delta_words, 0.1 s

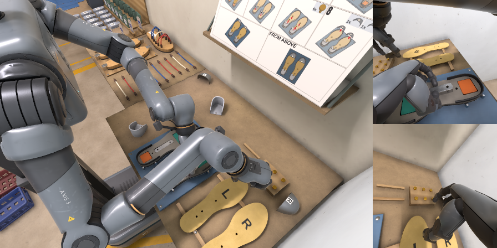R 159 592 230, 0 100 0, 100 0 -6, 46, tips 17 4 122, 27 89 124, 6 44 75, -13 40 66. L -51 634 287, -35 91 -21, -68 -9 73, 3, tips 18 -31 108, 25 -56 110, 6 -44 68, -13 -41 61. Base. Camera 1529, -5 79 60, 100 6 0

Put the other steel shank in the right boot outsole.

R right 0t500500500i500500499m500500500r500500500 L right 1 down 12 near 1 cw 1 close 3t501495498i500504498m500500500r500500499 B500500500
